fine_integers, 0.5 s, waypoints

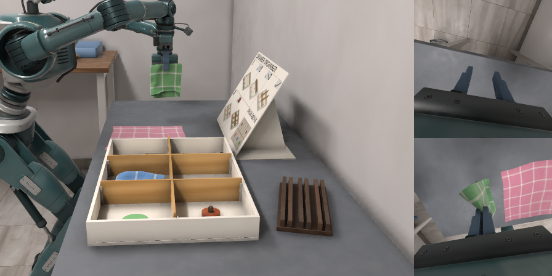R 493 -10 1004, 1 0 -100, 1 -100 0, 3. L 489 279 886, 0 1 -100, 100 0 0, 43. Base. Camera 479 -1768 1321, 9 94 -32, 100 -9 2
49275,-1036,100418,-31408,-93,-91,272,48940,27933,88586,-22122,-22220,-106,4302,0,0,0

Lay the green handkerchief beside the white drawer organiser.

49293,-1064,100413,-31398,-86,-92,19,48941,27895,88598,-22142,-22187,-115,4302,0,-3442,2
